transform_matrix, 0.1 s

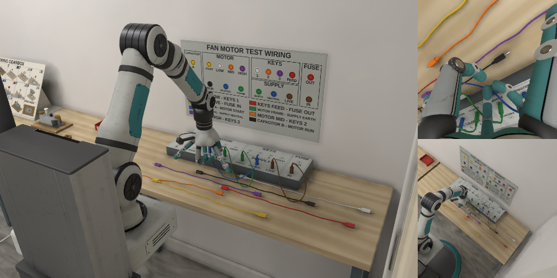R 564 43 62, 0 0 -100, 100 1 0, 17, tips 0 -17 132, 113 -37 129, 10 13 132, -10 13 132, -113 -36 129. Base. Camera -489 -626 814, 75 47 -46, 51 -86 -5
matrix: -0.009 1.000 0.001 0.564 1.000 0.009 0.001 0.043 0.001 0.001 -1.000 0.062; gripper: 0.017; thumb: 0.000 -0.017 0.132; index: 0.113 -0.037 0.129; middle: 0.010 0.013 0.132; ring: -0.010 0.013 0.132; little: -0.113 -0.036 0.129
base: 0.000 0.000 0.000

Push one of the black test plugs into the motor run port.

matrix: -0.008 1.000 0.007 0.565 1.000 0.008 0.000 0.044 0.000 0.007 -1.000 0.050; index: 0.113 -0.037 0.128; ring: -0.010 0.014 0.133; little: -0.112 -0.037 0.130
